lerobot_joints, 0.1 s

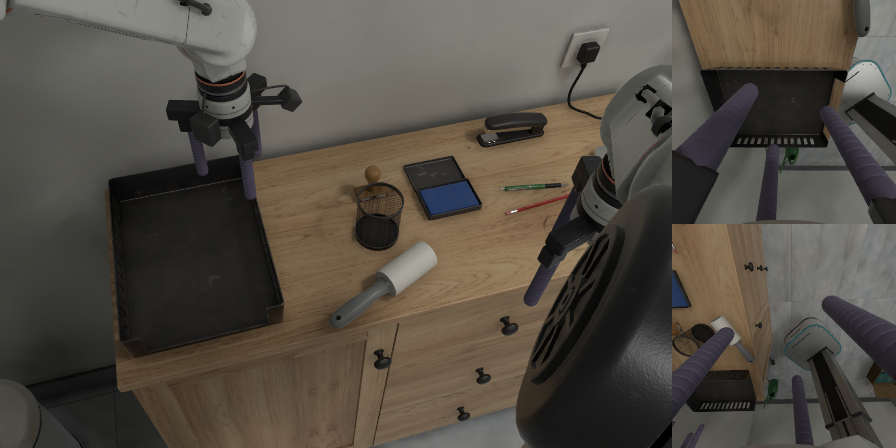R joints 147 5 2 87 14 -70 21, 659 -266 284, 0 0 -100, 0 -100 0, 116. L joints 145 5 8 94 5 -61 -5, 637 219 229, 0 0 -100, -53 -85 0, 85. Torso joints 748. Camera 169 -197 884, 54 29 -79, 48 -87 2
{"right_j1.pos": 146.7, "right_j2.pos": 4.9, "right_j3.pos": 1.5, "right_j4.pos": 86.7, "right_j5.pos": 13.7, "right_j6.pos": -70.5, "right_j7.pos": 20.9, "right_grip.pos": 100, "left_j1.pos": 145.0, "left_j2.pos": 5.3, "left_j3.pos": 7.8, "left_j4.pos": 94.0, "left_j5.pos": 5.1, "left_j6.pos": -60.8, "left_j7.pos": -5.1, "left_grip.pos": 73, "t1.pos": 748.0}

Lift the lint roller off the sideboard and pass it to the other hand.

{"right_j1.pos": 146.7, "right_j2.pos": 4.9, "right_j3.pos": 1.5, "right_j4.pos": 86.7, "right_j5.pos": 13.7, "right_j6.pos": -70.5, "right_j7.pos": 20.9, "right_grip.pos": 100, "left_j1.pos": 142.8, "left_j2.pos": 3.7, "left_j3.pos": 11.5, "left_j4.pos": 93.5, "left_j5.pos": 3.2, "left_j6.pos": -59.5, "left_j7.pos": -9.2, "left_grip.pos": 73, "t1.pos": 748.0}
